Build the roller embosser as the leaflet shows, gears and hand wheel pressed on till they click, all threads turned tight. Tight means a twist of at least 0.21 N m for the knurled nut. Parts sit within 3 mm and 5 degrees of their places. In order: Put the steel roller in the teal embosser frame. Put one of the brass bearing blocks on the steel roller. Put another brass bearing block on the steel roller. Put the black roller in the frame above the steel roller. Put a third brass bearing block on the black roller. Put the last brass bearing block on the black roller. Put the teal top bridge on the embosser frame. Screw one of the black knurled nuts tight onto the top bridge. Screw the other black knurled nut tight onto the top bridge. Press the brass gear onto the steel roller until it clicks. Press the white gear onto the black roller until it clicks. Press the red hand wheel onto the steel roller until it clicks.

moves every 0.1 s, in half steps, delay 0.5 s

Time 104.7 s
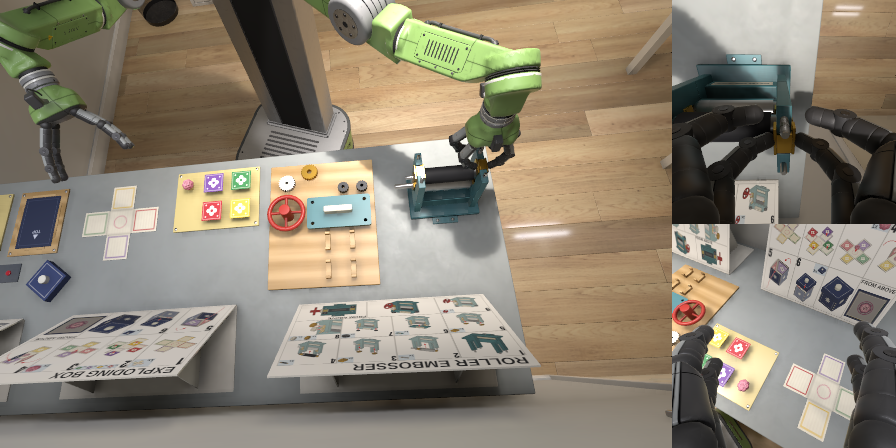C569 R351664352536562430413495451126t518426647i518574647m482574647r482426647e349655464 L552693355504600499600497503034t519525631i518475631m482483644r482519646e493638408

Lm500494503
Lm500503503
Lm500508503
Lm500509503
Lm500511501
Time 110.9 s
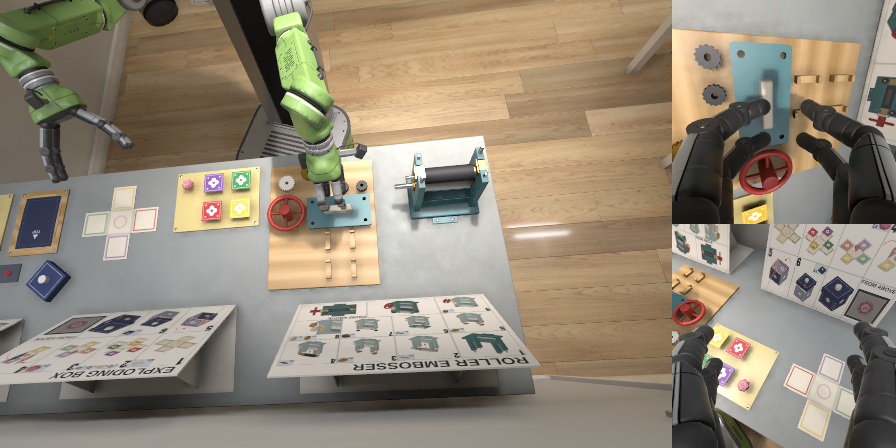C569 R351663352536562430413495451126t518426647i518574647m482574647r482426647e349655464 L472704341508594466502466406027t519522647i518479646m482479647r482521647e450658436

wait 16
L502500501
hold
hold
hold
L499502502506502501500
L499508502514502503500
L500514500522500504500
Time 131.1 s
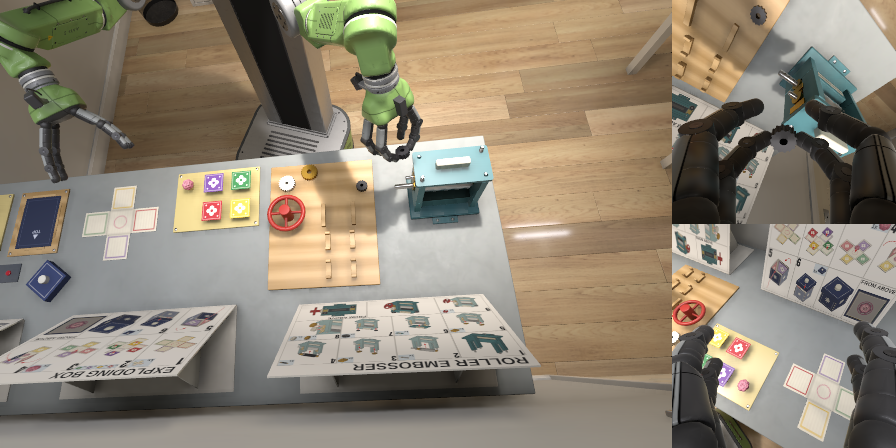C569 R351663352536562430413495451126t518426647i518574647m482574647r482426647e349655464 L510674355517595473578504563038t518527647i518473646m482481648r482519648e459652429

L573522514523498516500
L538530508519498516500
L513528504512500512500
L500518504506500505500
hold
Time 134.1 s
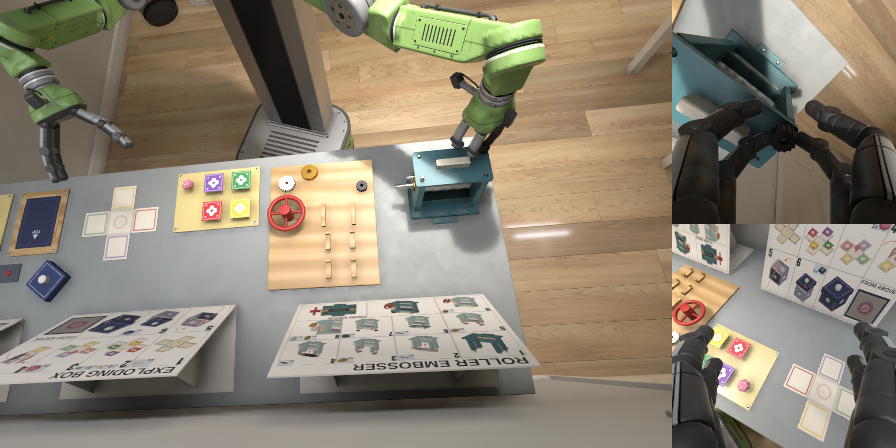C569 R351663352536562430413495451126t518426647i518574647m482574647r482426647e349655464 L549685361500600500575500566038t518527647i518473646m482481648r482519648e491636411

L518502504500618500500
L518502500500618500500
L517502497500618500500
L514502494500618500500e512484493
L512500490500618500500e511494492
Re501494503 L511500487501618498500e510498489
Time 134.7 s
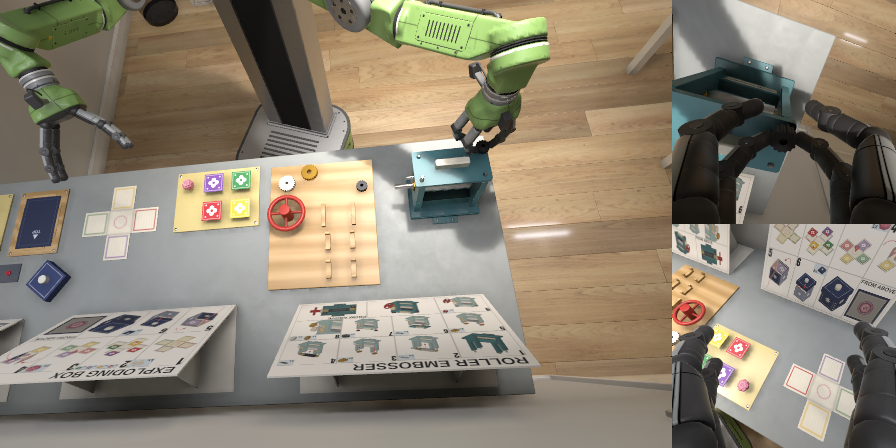C569 R351664352536562430413495451126t518426647i518574647m482574647r482426647e349656464 L551685362500600500598500521038t518527647i518473646m482481648r482519648e492632411

L506502487499610497500e507500490
L504502493498570499500e505504494
Re499504497 L501502498500528500500e504508497
L499500502
hold
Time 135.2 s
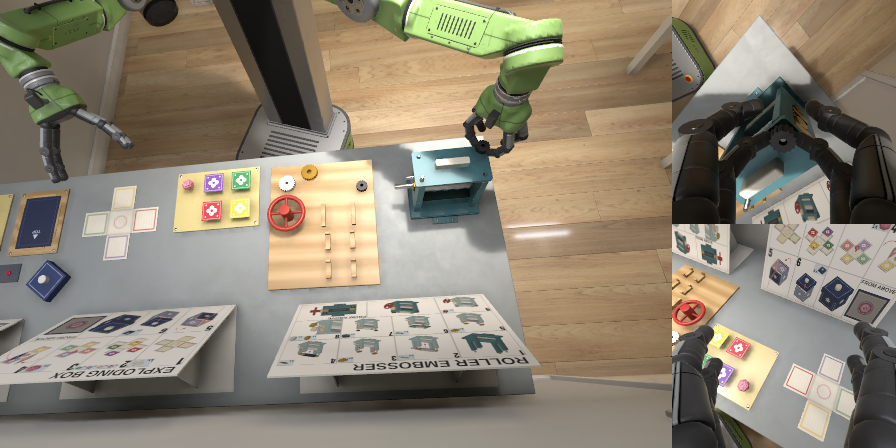C569 R351664352536562430413495451126t518426647i518574647m482574647r482426647e349656463 L555685361499600500566500425038t518527647i518473646m482481648r482518648e496627409

Lm500512497r500489497
Lm500504499r500496499
L499502506m500500499r500501500
L499502515t500498500i500502500m500501500r500500499
L494502526t500497500i500503500m500501500r500499500
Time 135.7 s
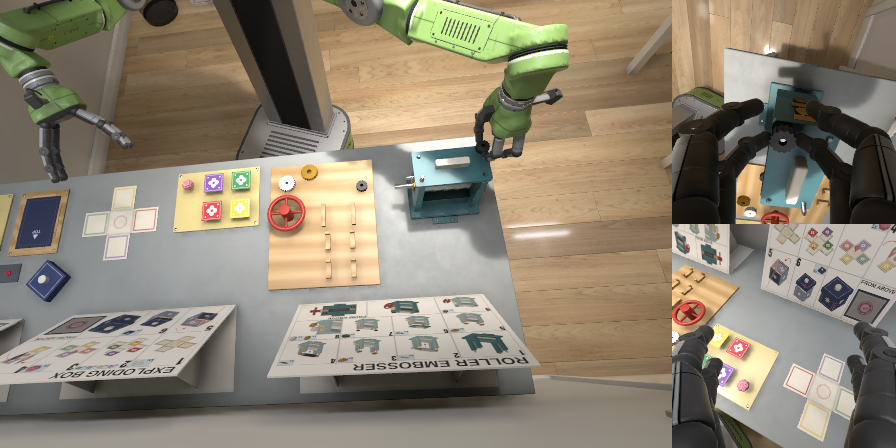C569 R351663352536562430413495451126t518426647i518574647m482574647r482426647e349655464 L556685359500600500520500402038t518527647i518473646m482481648r482518648e497627407

L472502529500496500500t500497500i500504500
L454502517r500493499
L466502479500496500500i500501500r500487498
L499498444501494498500r500486497
L526498457m500499500r500495499
L539500493500496500500m500495499r500505499
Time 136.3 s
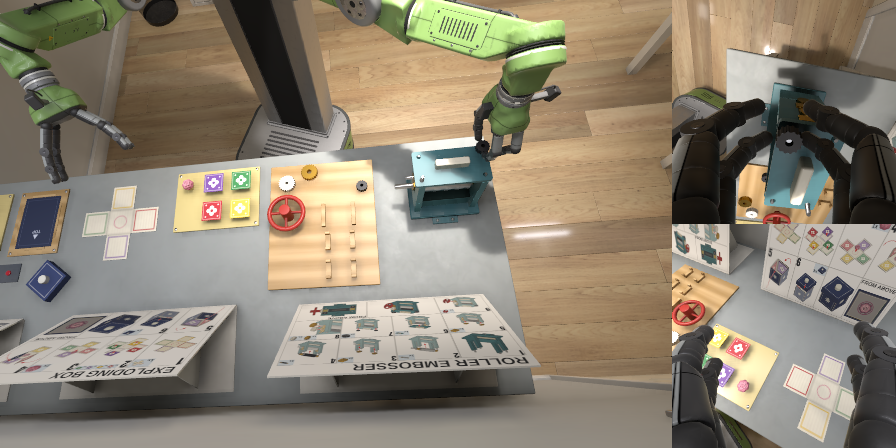C569 R351664352535562430413495451126t518426647i518574647m482574647r482426647e349655464 L556685360500600500520500402035t518525646i518475646m482481648r482525648e496628409

L553498510498494499500m500495499r500508500
L567496518m500499499r500507500
L542498541498496499500m500508498
L501500565498496499500m500509498
L466500546500494500500
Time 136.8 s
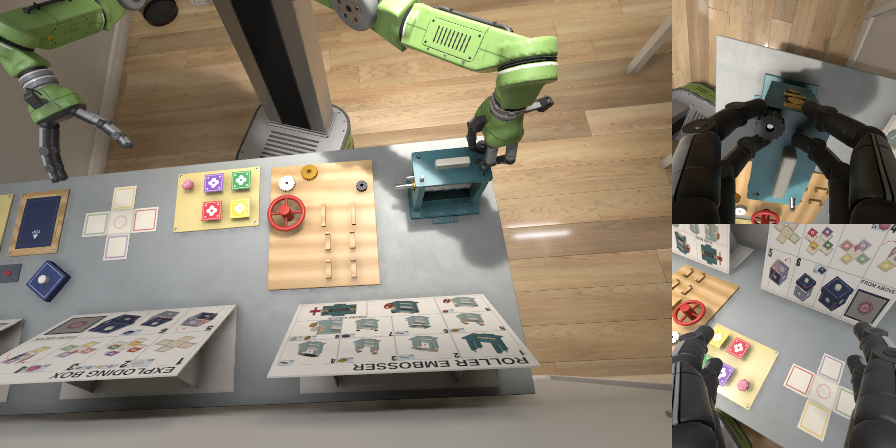C569 R351663352536562430413495451126t518426647i518574647m482574647r482426647e349655464 L553686355500600500524500403032t518524646i518476647m482480648r482516647e495628406

L450494506
L440494490501496498500
L436500490500496500500r500495498
L465500467501496503500r500489497
L506498443501496503500r500490497
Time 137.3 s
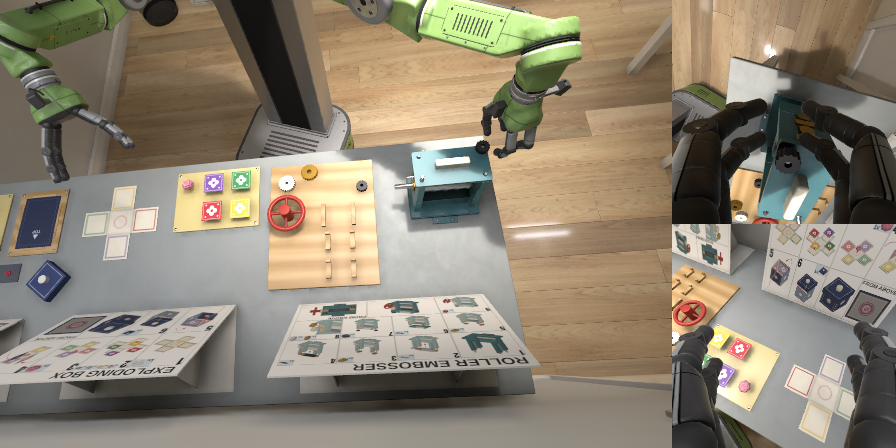C569 R352663352535562430413495451126t518426647i518574647m482574647r482426647e349655464 L561686364500600499528499404031t518524646i518476646m482475647r482524647e500628409

L530498461499496502500r500498500
L542500501500496500500
L553498515498496499500
L559494520499496497500r500501500
L531498542499496497500m500511499
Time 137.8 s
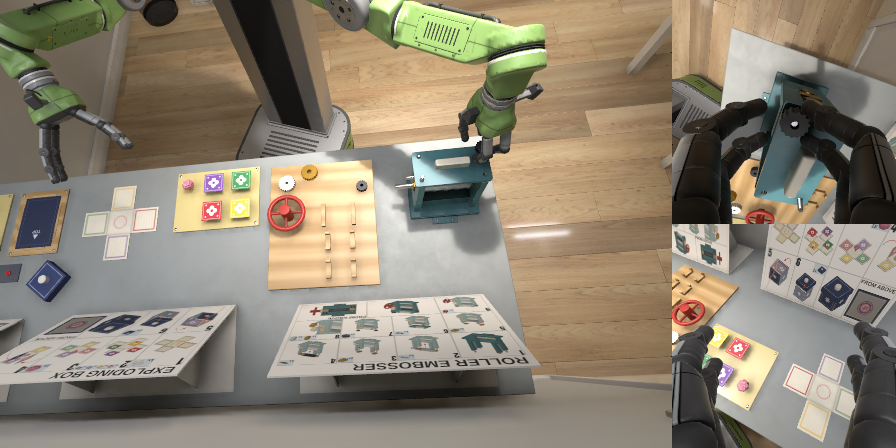C569 R351664352536562430413495451126t518426647i518574647m482574647r482426647e349655464 L550686360501600500532499405031t519523646i518476646m482476647r482525647e491632410

L491500563498494499500m500511498
L464500542498494499500m500503499
L454494504
L442496487500496500500
L436500484501496503500r500495499
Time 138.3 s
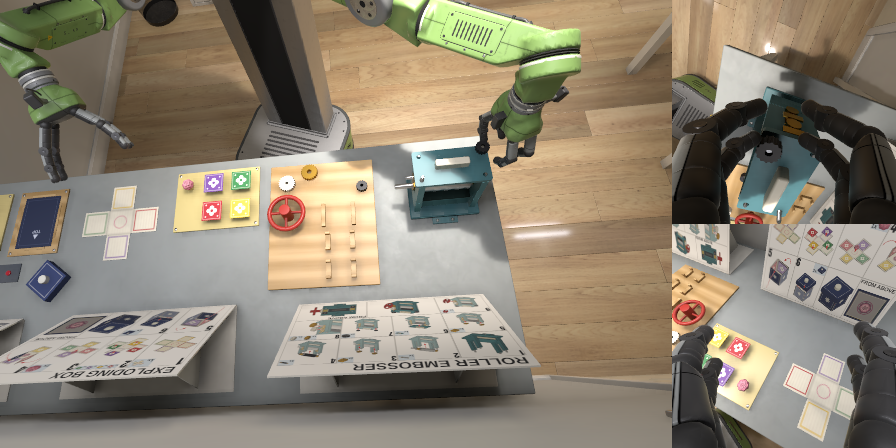C569 R351663352536562430413495451126t518426647i518574647m482574647r482426647e349655464 L562686358500600500536500407031t518523646i518476646m482472647r482523646e501626405

L469500464502496501500r500489498
L512498444502496501500r500489498
L535498466499496502500m500499501r500497500
L543498503500496500500r500501500
L550498520498496499500e530476503
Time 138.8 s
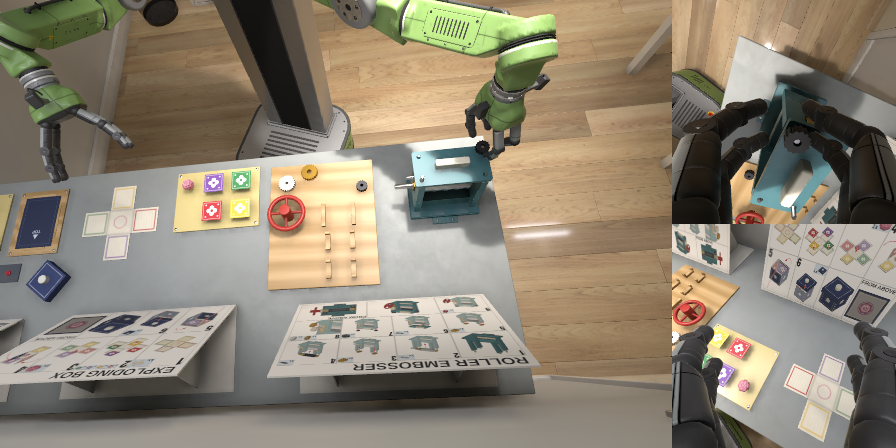C569 R351663352535562430413495451126t518426647i518574647m482574647r482426647e349655464 L554686363501600499540499408031t518523646i518476646m482477646r482533648e493632411

L558496527499496497500e534474503
L529498545498496499500m500511498
L485500562498494499500m500511497
L459500538m500503499
L453496501501496498500
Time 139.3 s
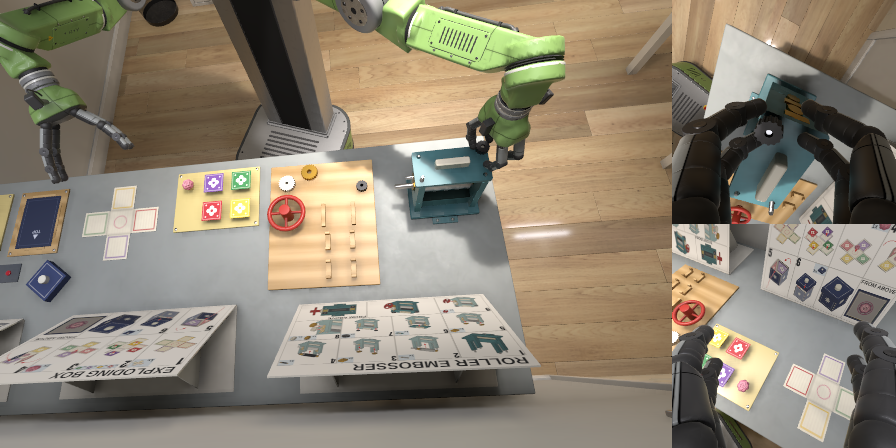C569 R351664352536562430413495452126t518426647i518574647m482574647r482426647e349655464 L556686356499600501544501410031t518523646i518476646m482469648r482523646e497629406

L444496481500496500500
L438500476501496503500
L471500459501496503500m500499500r500489498
L516496445500496500500r500489498
L539496470500496500500r500497500
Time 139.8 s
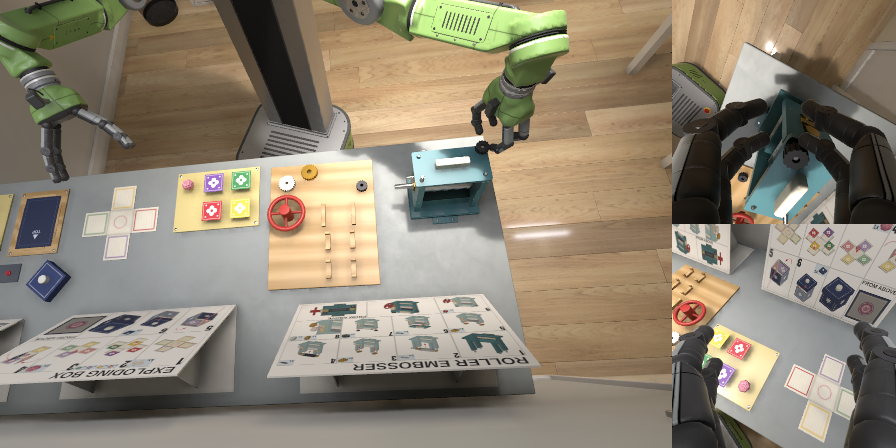C569 R351663352535562430413495451126t518426647i518574647m482574647r482426647e349655464 L558686365501600499548499412031t518523646i518476646m482478646r482524646e496630412

L542500510500496500500
L549500527498496499500r500501501
L556496532499496497500
L524496547498496499500m500510499
L480498559498496499500m500511499
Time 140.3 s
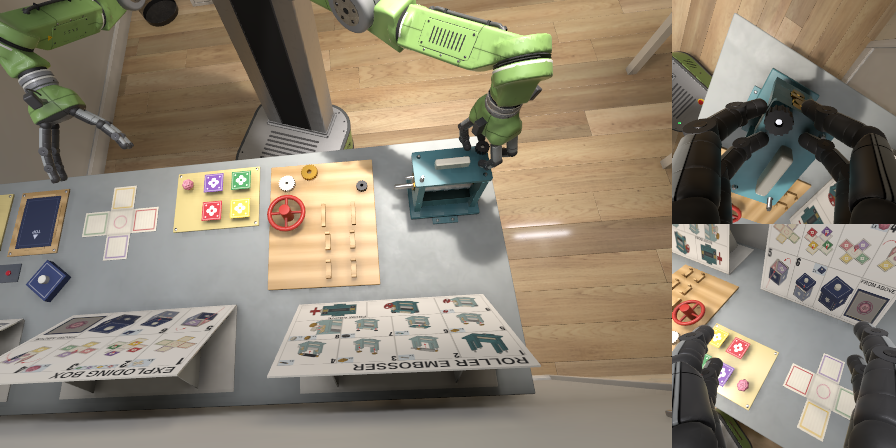C569 R351664352536562430413495451126t518426647i518574647m482574647r482426647e349655464 L552686355501600500552500414032t518523646i518475647m482477646r482522646e494630407

L456500534500494500500m500503500
L453496495500494500500
L447496476m500498500
L441500471499496502500
L477502457502496501500m500499500r500489498
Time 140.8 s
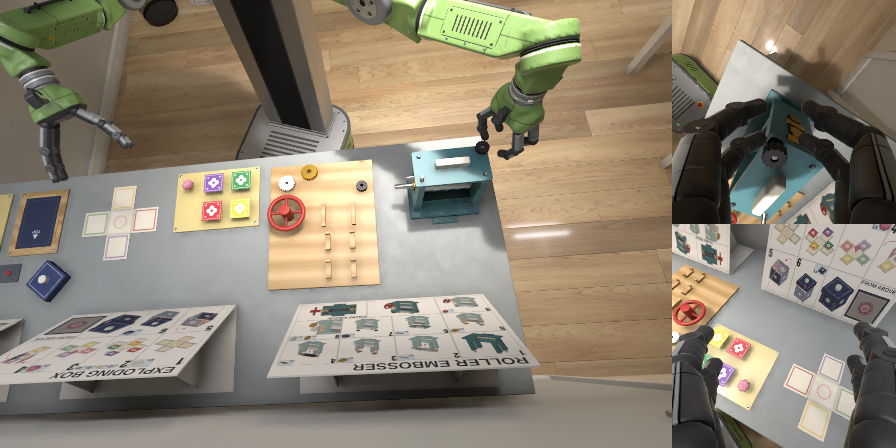C569 R351663352535562430413495451126t518426647i518574647m482574647r482426647e349655464 L561686363500600500555500417031t518523646i518476646m482476647r482523647e500628408

L521498448502496501500r500490497
L541496476500496500500r500497499
L540498513498496499500r500501500
L547500532498496499500
L553496537499496497500
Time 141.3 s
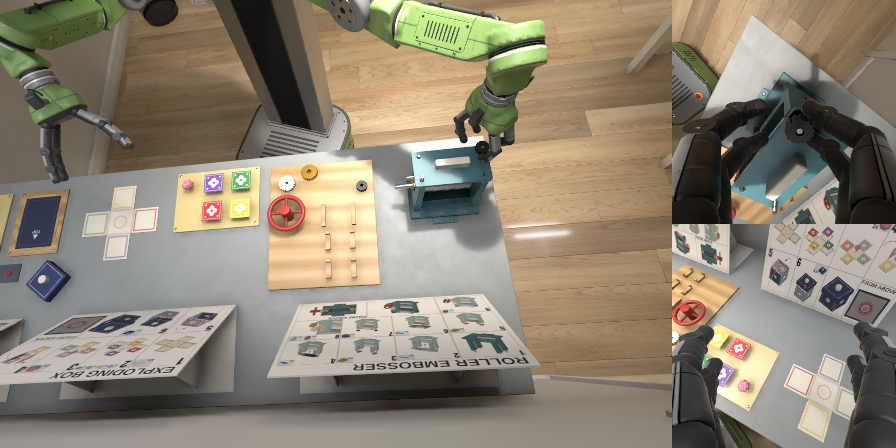C569 R351663352535562430413495451126t518426647i518574647m482574647r482426647e349655464 L550686362501600499559499419031t518523646i518476646m482477647r482531648e491633411

R500498504 L518498549498496499500m500511498
L474500556498496499500m500511498
L452500530500496500500m500503500
L453496490501496498500m500499500
L450496471500496500500
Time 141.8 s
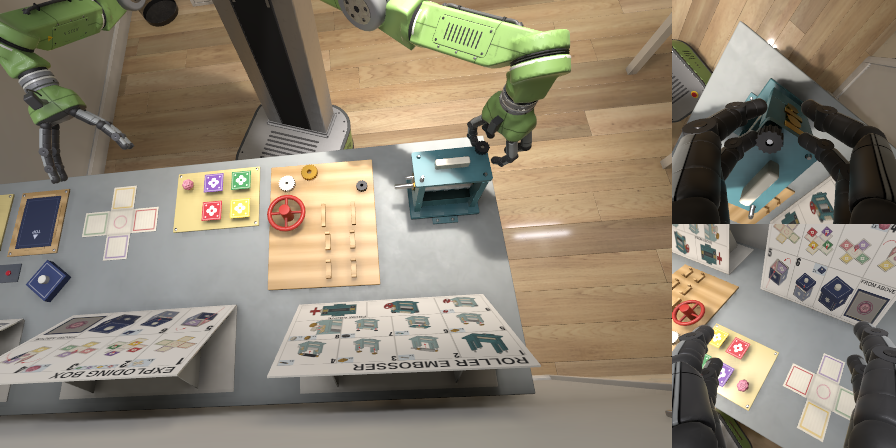C569 R350664352536562430413495452126t518426647i518574647m482574647r482426647e349655464 L559686359500600501562501422031t518523646i518476646m482467648r482523646e498629407

L445500466501496503500m500499500
L481502457501496503500r500489498
L525498450500496500500r500489498
L543496477499496502500
L540498518500496500500r500500501
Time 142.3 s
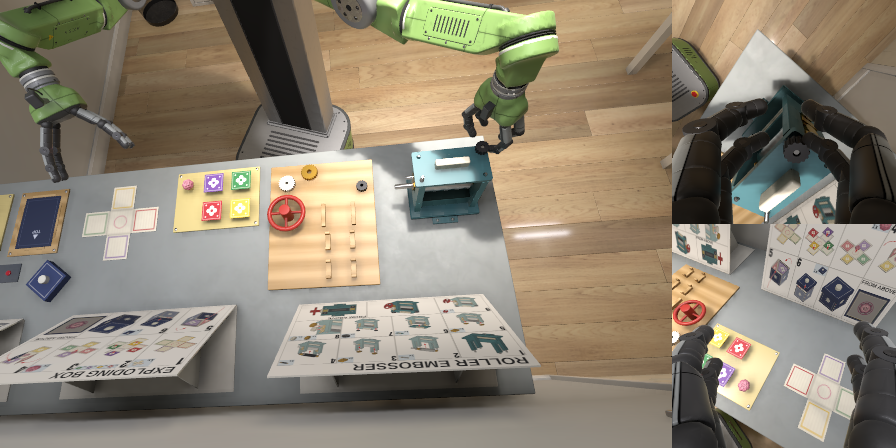C569 R351663352536562430413495451126t518426647i518574647m482574647r482426647e349655464 L555686366501600500565499424031t518523646i518476646m482478646r482528647e494633412

L544498537498496499500r500502501
L549496544499496497500
L515498552499494497500m500510499
L469500554m500510499
L450502524500496500500m500503500
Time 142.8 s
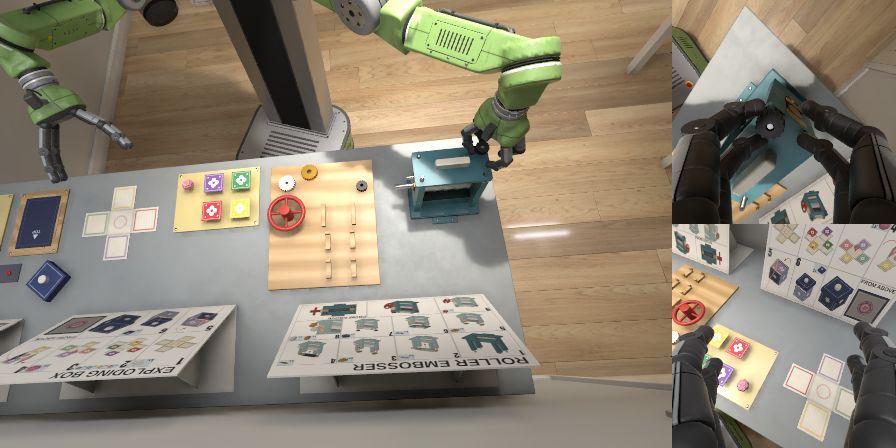C569 R351664352536562430413495451126t518426647i518574647m482574647r482426647e349655464 L555686356499600501568501427032t518523646i518475647m482476646r482521646e496630406

L461496485500496500500m500500499
L483496467m500499500
L499500470m500499500r500497499
L504498482
L502498496r500497499
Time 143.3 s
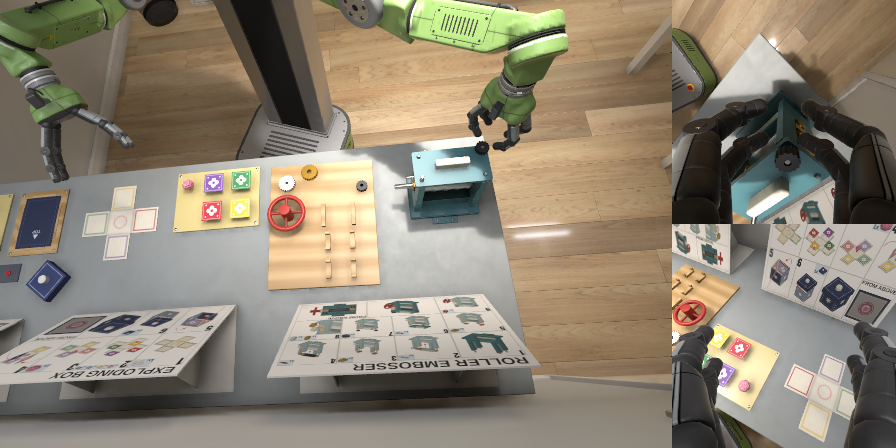C569 R352663352535562430413495451126t518426647i518574647m482574647r482426647e349655464 L557687367501600500571499430031t518523646i518476646m482478647r482523647e496633412

hold
hold
Lr500501500
hold
hold
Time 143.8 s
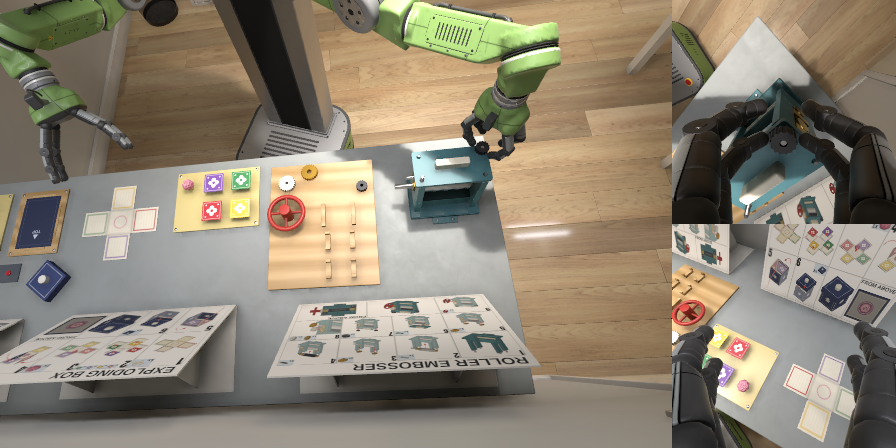C569 R351664352536562430413495451126t518426647i518574647m482574647r482426647e349655464 L555687361500600500572500431031t518523646i518476646m482477646r482523646e495633409

L499496502
L498496504
hold
hold
L493498514
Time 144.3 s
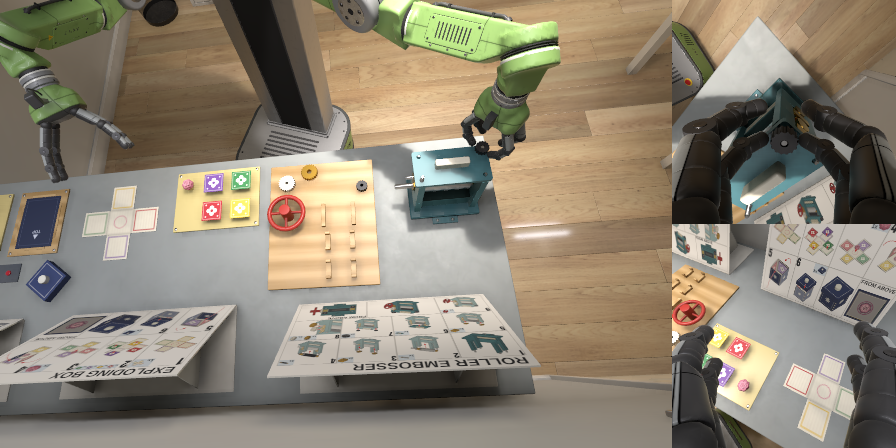C569 R351663352536562430413495451126t518426647i518574647m482574647r482426647e349655464 L555687361500600500572500431031t518523646i518476646m482477646r482523646e495633410

L485498522500498500500
L466498510
L455498487501496503500r500495499
L487500462501496503500r500489499e506480474
Re500496500 L530500452r500488498e539462457
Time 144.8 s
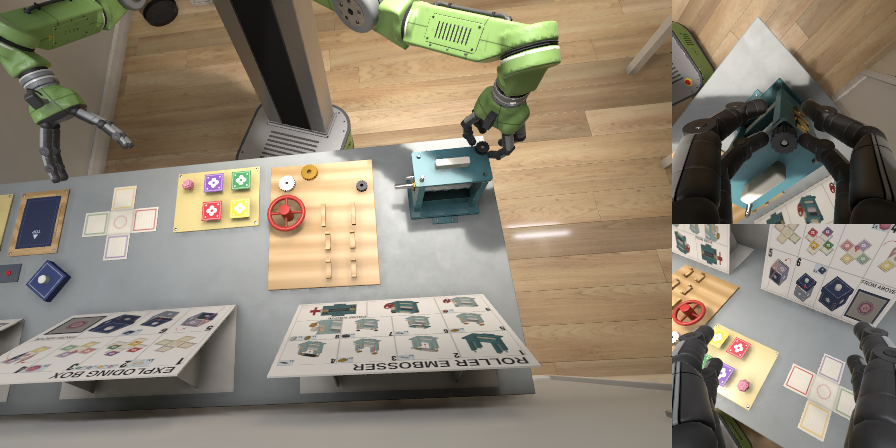C569 R351663352536562430413495451126t518426647i518574647m482574647r482426647e349655464 L555686361500600500572500431031t518523646i518476646m482477646r482524646e495633410

L546496480500496500500r500495499
L538498519r500500501
L540498540498496499500r500502500
L546496547499496497500r500502500
L509496554499496497500m500510499r500501500
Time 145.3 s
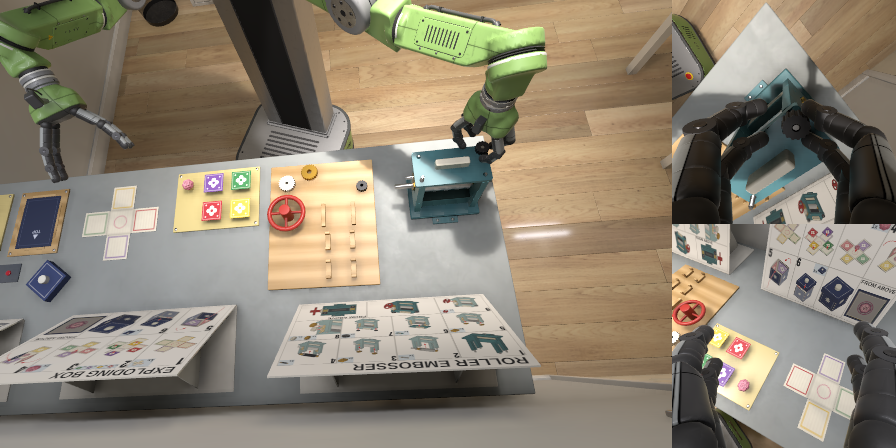C569 R351663352536562430413495451126t518426647i518574647m482574647r482426647e349655464 L551686358500600500574500433031t518523646i518476646m482477646r482524647e492634410

L464500551498496499500m500508498
L448500519500496500500m500502499
L458496481500496500500
L457496461m500499501
L454500457499498502500
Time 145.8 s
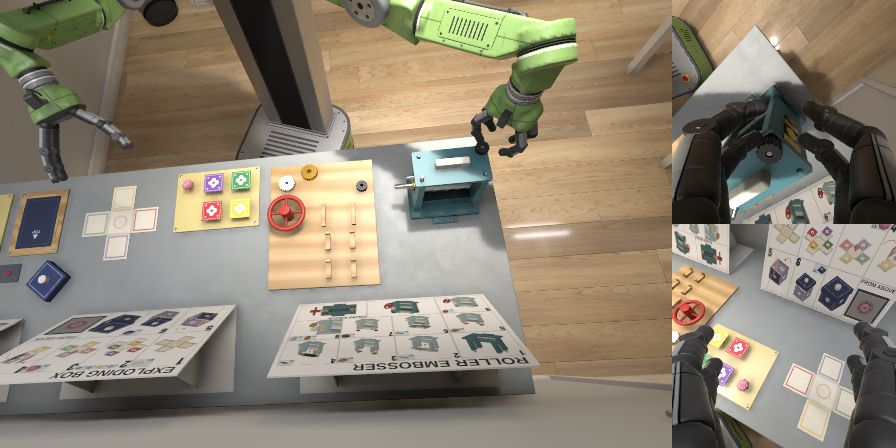C569 R351664352536562430413495451126t518426647i518574647m482574647r482426647e349655464 L560686362500600501577501436031t518523646i518476646m482471647r482523646e500629408

L488502452501498503500r500490498
L534498454502496501500r500488498
L546496487500496500500
L536498527498496499500r500499500
L537498547498496499500r500501500
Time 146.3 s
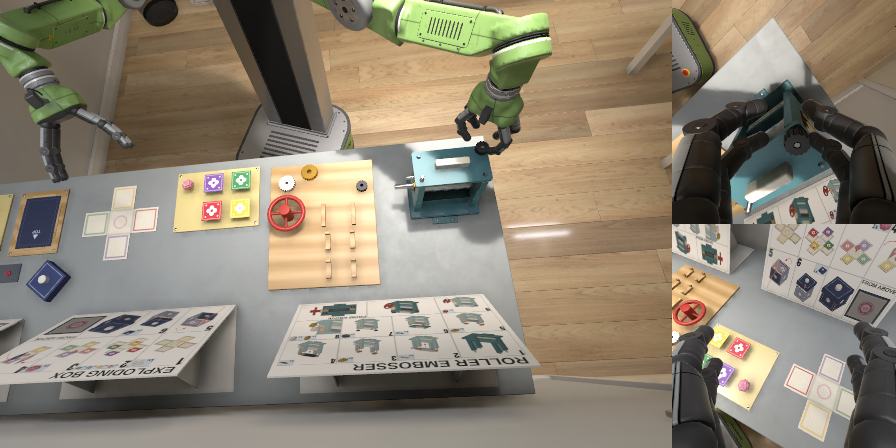C569 R351663352536562430413495451126t518426647i518574647m482574647r482426647e349655464 L551686363501600500579499439031t518523646i518476646m482477646r482534648e492634412

L542496550499496497500m500504499r500502500
L506498552m500509498
L459500547500496500500m500508498
L446500515500496500500m500502499
L460496478500496500500m500499500
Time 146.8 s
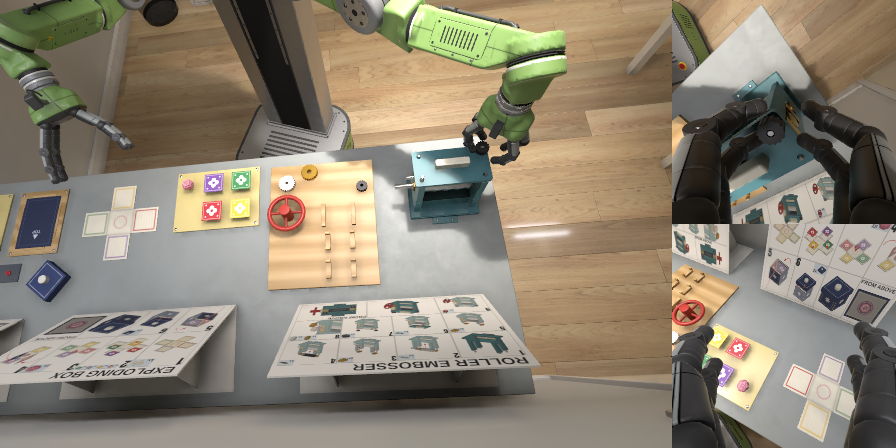C569 R351664352535562430413495452126t518426647i518574647m482574647r482426647e349655464 L556686359499600501581501441031t518523646i518476646m482471648r482522646e497631407

L461496461500496500500
L458500455501496503500r500498500
L491502451501498503500r500491499
L536500455500498500500r500488498
L547496490498496499500
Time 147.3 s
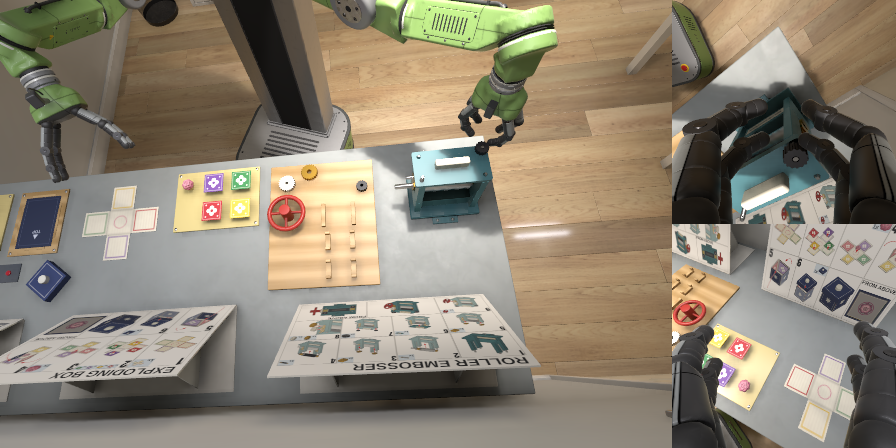C569 R352663352535562430413495451126t518426647i518574647m482574647r482426647e349655464 L554686368500600500583500444031t518523646i518476646m482478646r482523646e493635414

L533496528r500499500
L533496550498496499500r500501500
L540496560501496498500
L509498564501496498500m500507499
L459500551m500511498r500501500
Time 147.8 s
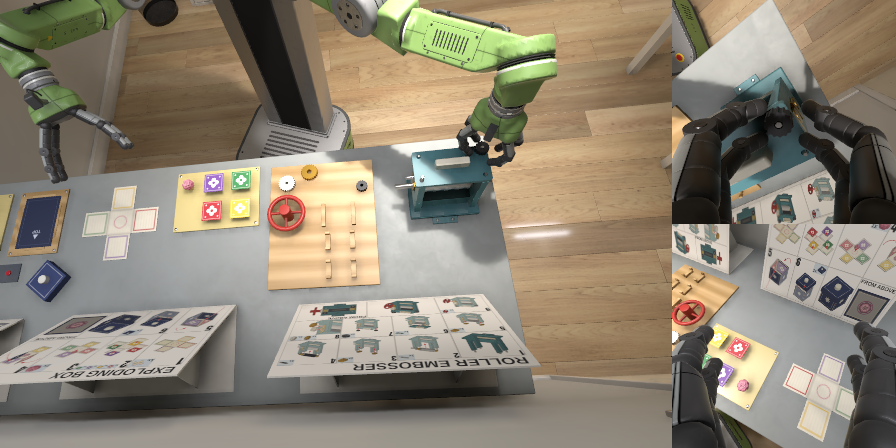C569 R351664352536562430413495452126t518426647i518574647m482574647r482426647e349655464 L552686357500600501585500447031t518523646i518476646m482476646r482524647e495632407

L447500512500498500500m500503500
L466496474
L493498461502498501500
L509500469
L508496484
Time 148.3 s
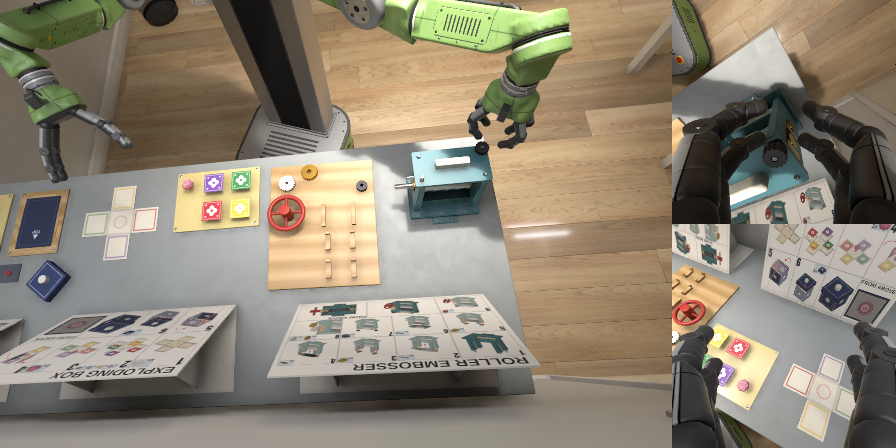C569 R351663352536562430413495451126t518426647i518574647m482574647r482426647e349655464 L558686367500600500587500451031t518523646i518476646m482475647r482523646e497633412

L504490497r500498500
Lr500499500
hold
hold
hold
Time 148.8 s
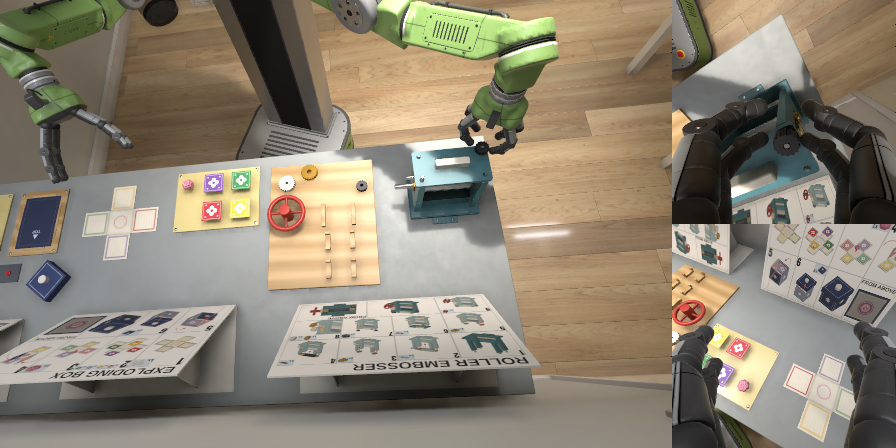C569 R351664352536562430413495451126t518426647i518574647m482574647r482426647e349655464 L554686362500600500588501453031t518523646i518476646m482477647r482525647e494634411

hold
hold
Lm500484501r500516501
Lm500480502r500520502
Lm500480501r500520501
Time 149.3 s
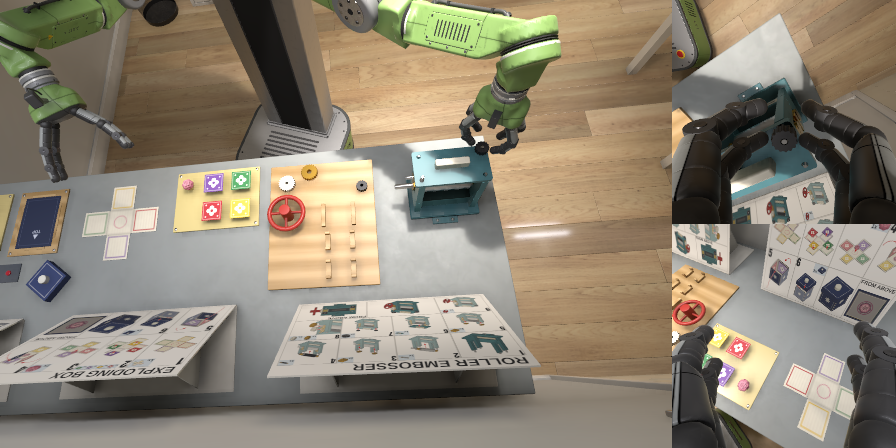C569 R351663352536562430413495451126t518426647i518574647m482574647r482426647e349655464 L554685362500600500588500452031t518523646i518476646m482477647r482524647e495634410

Lm500481500r500519500
Lm500485499r500515499
Lm500488500r500511500
Lm500491500r500508500
Lm500493500r500507500
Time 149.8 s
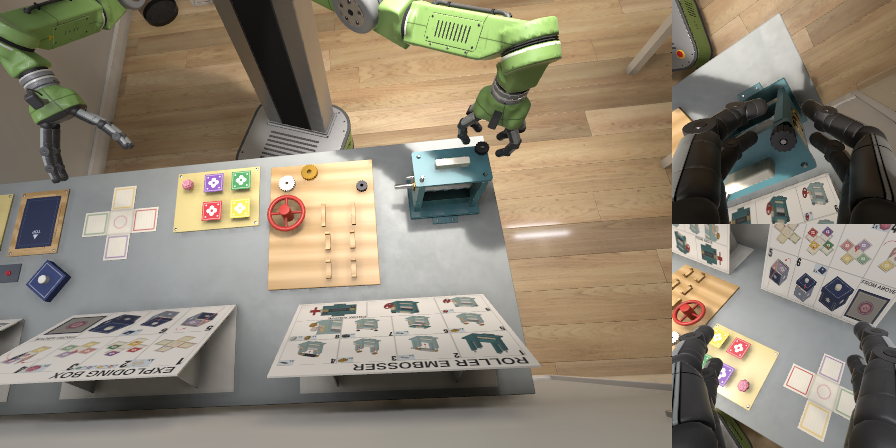C569 R351663352536562430413495451126t518426647i518574647m482574647r482426647e349655464 L554685362500600500588500452031t518523646i518476646m482461648r482539648e495634410

Lm500493500r500507500
Lm500493500r500506500
L498498504m500493499r500506499
Lm500493499r500506499
L497498501m500493498r500506499
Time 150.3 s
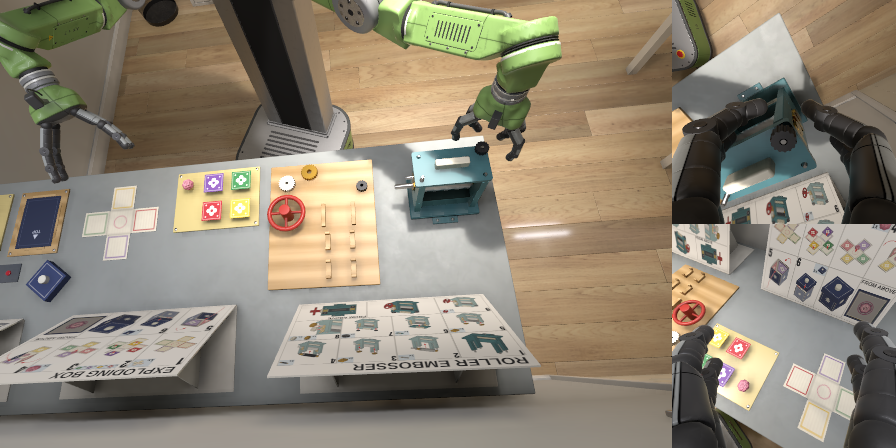C569 R351664352536562430413495451126t518426647i518574647m482574647r482426647e349655464 L554685362500600500588500452031t518523646i518476646m482441648r482558648e495634410

L492496489m500495499r500505499
L483496476r500505499
L478498467e493490483
L479500465499500497500r500502500
L483502476
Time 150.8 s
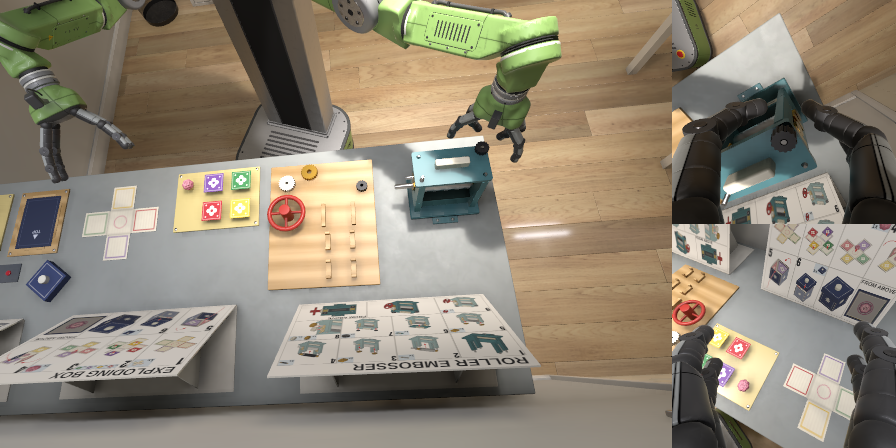C569 R351664352536562430413495451126t518426647i518574647m482574647r482426647e349655464 L554685362500600500588500452031t518523646i518476646m482430647r482568647e495634410

L487506489
L493500501
L495498506
L495498506
hold
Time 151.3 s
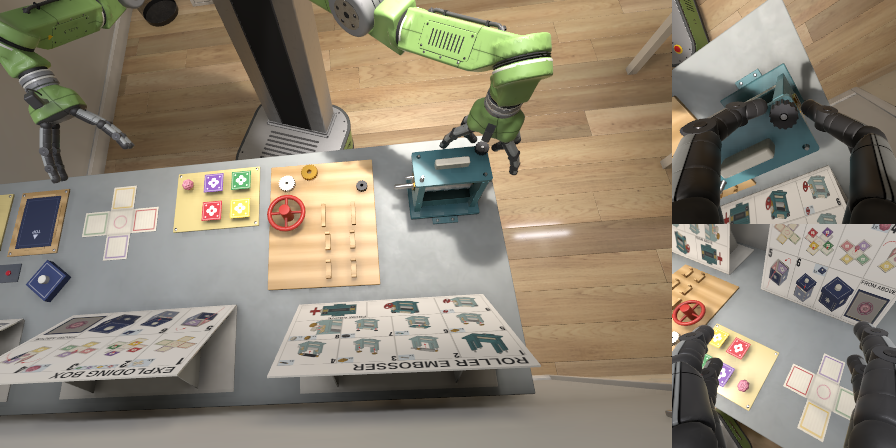C569 R351663352536562430413495451126t518426647i518574647m482574647r482426647e349654464 L551685356500600500588500452031t518523646i518476646m482426647r482574646e493632407

hold
hold
hold
Lt500500499i500509500
Lt500500499i500518494
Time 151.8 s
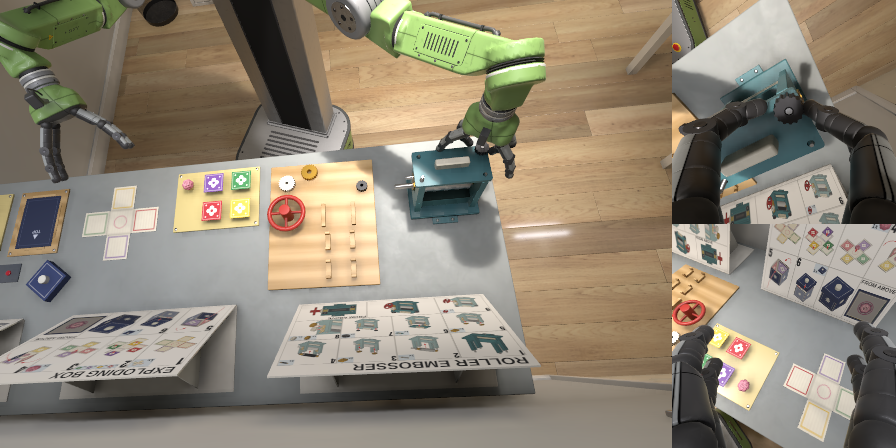C569 R351663352535562430413495451126t518426647i518574647m482574647r482426647e349654464 L549686355501600500588499452032t518524647i518476646m482426647r482574647e492633407

Lt500499500i500518493
Lt500498501i500518492
Lt500480499i500517492
Lt500470488i500517491
Lt500470485i500517491
Li500520490
Lt500475487i500523489
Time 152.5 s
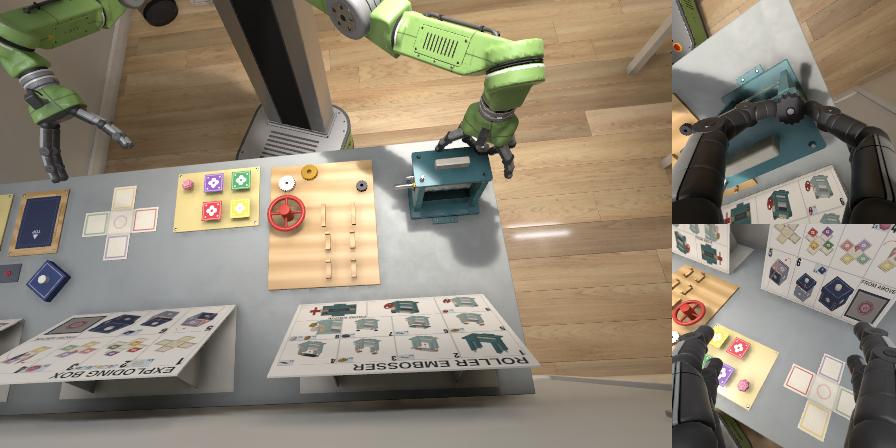C569 R351663352536562430413495451126t518426647i518574647m482574647r482426647e349654464 L548687355500600500588500452023t518526646i518487644m482426647r482574647e492634407

Lt500477488i500525488
hold
hold
L500494500499498502500
L504492497501500503500
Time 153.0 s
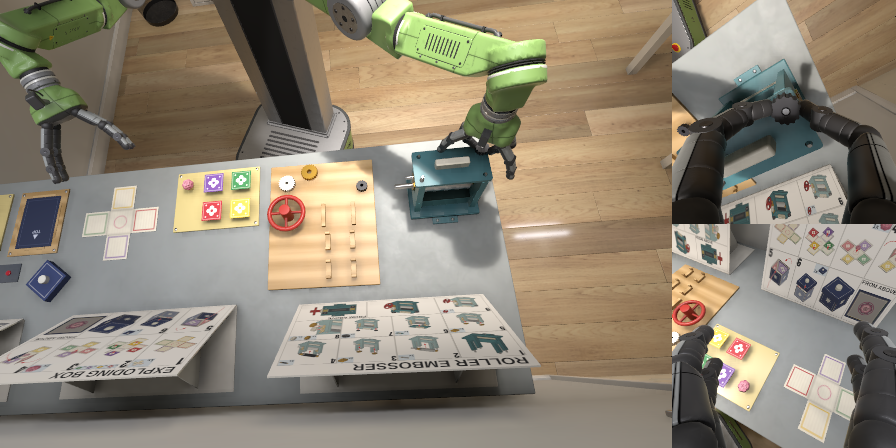C569 R352664352535562430413495451126t518426647i518574647m482574647r482426647e349654464 L549687354501600500588499452020t518519646i518483645m482426647r482574647e492633407

L503492499500514500500
L499492502499530497500
L496492504499538497500
L496492504500542500500
L496494504500542500500
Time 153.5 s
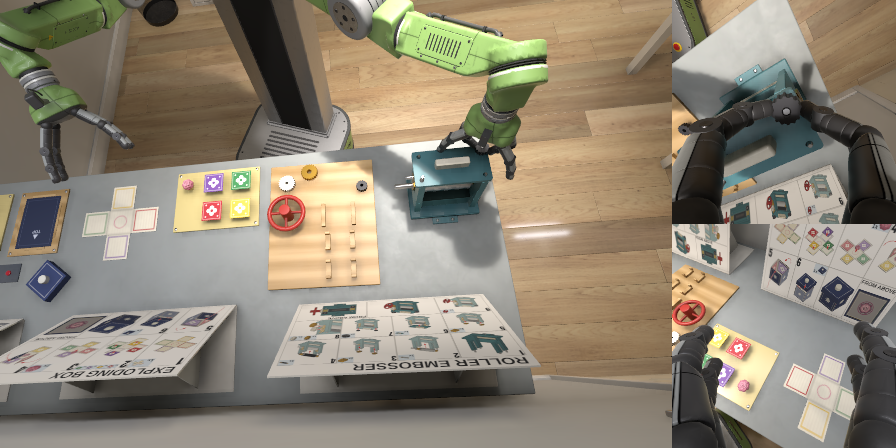C569 R351663352536562430413495451126t518426647i518574647m482574647r482426647e349654464 L549687354499600500588500452020t518519645i518484644m482426647r482574647e492633407

L497494505498540499500
L497494505499526497500
hold
hold
Lt500499498i500506497
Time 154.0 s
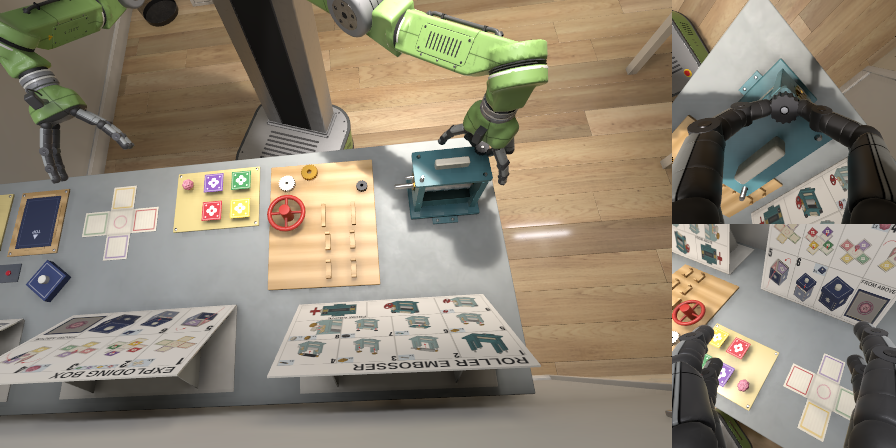C569 R351664352536562430413495451126t518426647i518574647m482574647r482426647e349654464 L549686354499600501571501430020t519518645i518482645m482426647r482574647e493632406

Lt500511500i500490499
Lt500514500
Li500490498
Lt500501501i500493501
Lt499496501i500498502
Lt499496502i500502503
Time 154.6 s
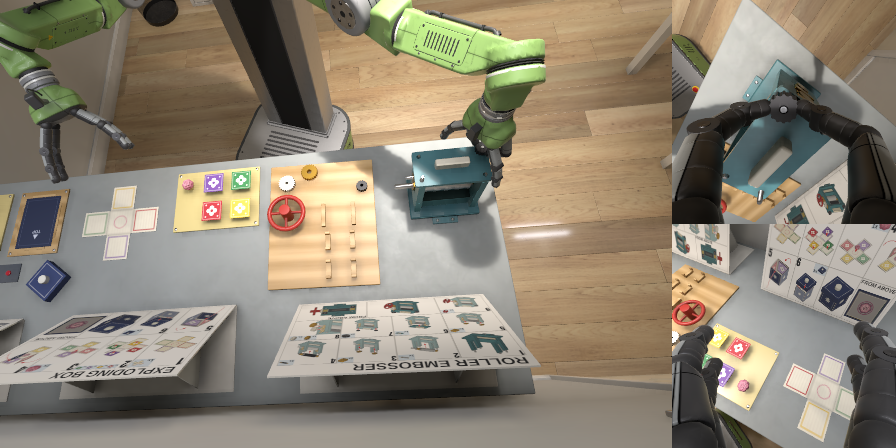C569 R351664352536562430413495451126t518426647i518574647m482574647r482426647e349654464 L548686355499600501561501421021t520518645i518481645m482426647r482574647e492631407

Lt499498501
hold
hold
L498478504
L498458504
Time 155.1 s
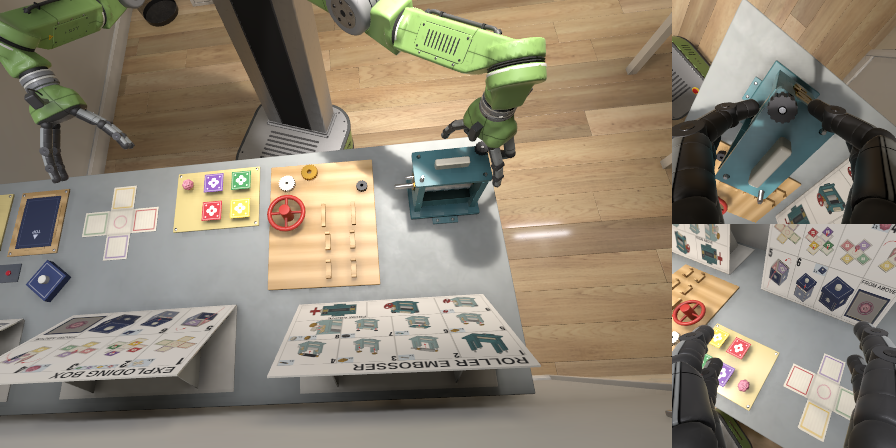C569 R351663352536562430413495451126t518426647i518574647m482574647r482426647e349654464 L549686355500600500560500420043t519528645i518469645m482426647r482574647e492631407

L499436502
L498428504
L499434502
L498452504
L499474502
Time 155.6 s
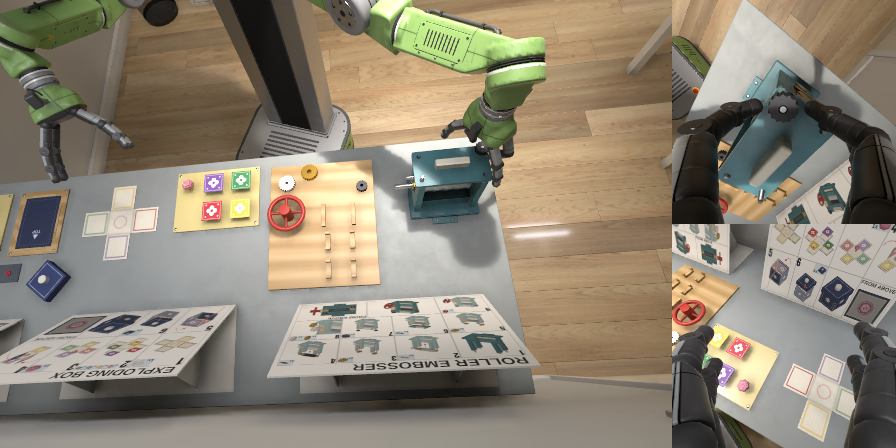C569 R351664352536562430413495451126t518426647i518574647m482574647r482426647e349654464 L548685355500600500560500420038t518526646i518472647m482426647r482574647e492631407

hold
hold
hold
L487498503496494500500t500501500i500501500m500505500r500494500
L474500503492484498500m500511500r500489500
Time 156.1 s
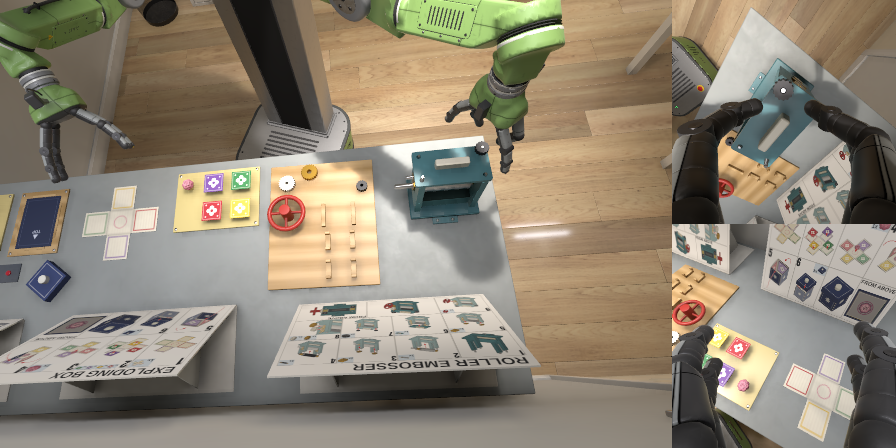C569 R351664352536562430413495451126t518426647i518574647m482574647r482426647e349654464 L548670355500600500560500420038t518526646i518472647m482426647r482574647e493622406

L459504502487472498500m500511500r500489500
L446506500486464497500m500511499r500489499
L434506499484456497500m500511499r500489499
L428508498479452497500m500511500r500489500
L425510499479448498500m500512500r500488500
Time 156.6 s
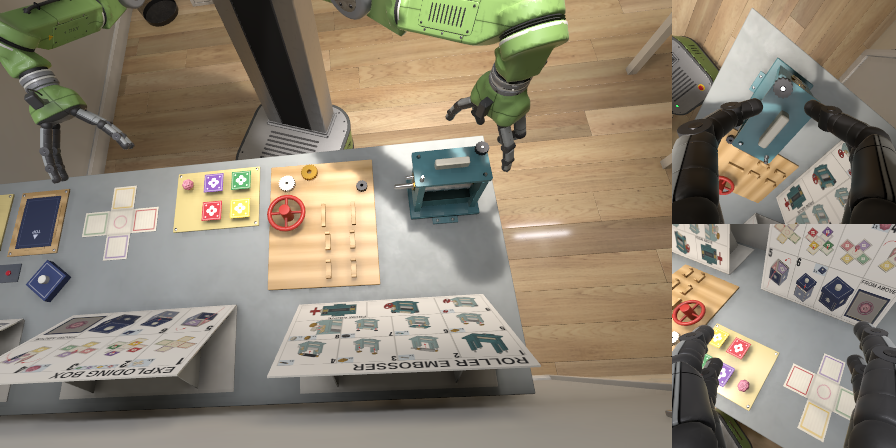C569 R351664352535562430413495451126t518426647i518574647m482574647r482426647e349654464 L548669355500600499561500421038t518526646i518472647m482428647r482572647e492622407

L422510499479448498500m500513500r500487500
L422510499480446499500m500512500r500488500
L421512501484446501500m500512500r500488500
L424514505491444505500m500512500r500488500
L424518509497444510500m500512500r500488500
